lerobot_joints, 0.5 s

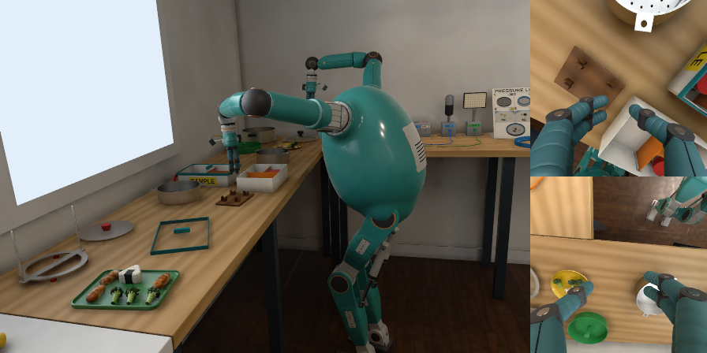R joints 21 127 9 107 -54 83 95, 398 -388 243, 8 3 -100, -34 94 0, 70, tips 0 -44 146, 12 43 147, -12 43 147. L joints 107 97 -87 117 -77 82 -5, 416 346 107, -1 0 -100, 68 -74 -1, 29, tips 0 23 145, 12 -22 146, -12 -24 146. Torso joints 436. Base. Camera -521 1713 507, 49 -84 -26, -87 -49 -7
{"right_j1.pos": 21.0, "right_j2.pos": 126.6, "right_j3.pos": 8.5, "right_j4.pos": 106.9, "right_j5.pos": -53.7, "right_j6.pos": 83.2, "right_j7.pos": 94.8, "right_grip.pos": 55, "right_thumb_x.pos": 0.0, "right_thumb_y.pos": -43.9, "right_thumb_z.pos": 145.8, "right_index_x.pos": 11.5, "right_index_y.pos": 42.9, "right_index_z.pos": 146.8, "right_middle_x.pos": -11.5, "right_middle_y.pos": 42.9, "right_middle_z.pos": 146.8, "left_j1.pos": 107.1, "left_j2.pos": 96.7, "left_j3.pos": -86.6, "left_j4.pos": 117.5, "left_j5.pos": -76.7, "left_j6.pos": 81.6, "left_j7.pos": -4.8, "left_grip.pos": 23, "left_thumb_x.pos": 0.0, "left_thumb_y.pos": 22.8, "left_thumb_z.pos": 144.7, "left_index_x.pos": 11.5, "left_index_y.pos": -22.3, "left_index_z.pos": 146.3, "left_middle_x.pos": -11.5, "left_middle_y.pos": -23.8, "left_middle_z.pos": 146.0, "t1.pos": 436.2, "forward.pos": 0.0, "left.pos": 0.0, "turn_left.pos": 0.0}

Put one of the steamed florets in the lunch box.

{"right_j1.pos": 20.9, "right_j2.pos": 126.7, "right_j3.pos": 8.5, "right_j4.pos": 107.0, "right_j5.pos": -53.7, "right_j6.pos": 83.1, "right_j7.pos": 94.8, "right_grip.pos": 55, "right_thumb_x.pos": 0.0, "right_thumb_y.pos": -43.6, "right_thumb_z.pos": 145.8, "right_index_x.pos": 11.5, "right_index_y.pos": 43.2, "right_index_z.pos": 146.8, "right_middle_x.pos": -11.5, "right_middle_y.pos": 43.2, "right_middle_z.pos": 146.8, "left_j1.pos": 102.5, "left_j2.pos": 111.3, "left_j3.pos": -89.7, "left_j4.pos": 107.7, "left_j5.pos": -75.7, "left_j6.pos": 80.0, "left_j7.pos": -8.8, "left_grip.pos": 25, "left_thumb_x.pos": 0.0, "left_thumb_y.pos": 24.8, "left_thumb_z.pos": 145.6, "left_index_x.pos": 11.5, "left_index_y.pos": -24.3, "left_index_z.pos": 147.3, "left_middle_x.pos": -11.5, "left_middle_y.pos": -23.7, "left_middle_z.pos": 146.1, "t1.pos": 436.5, "forward.pos": 0.2, "left.pos": -0.1, "turn_left.pos": 0.0}
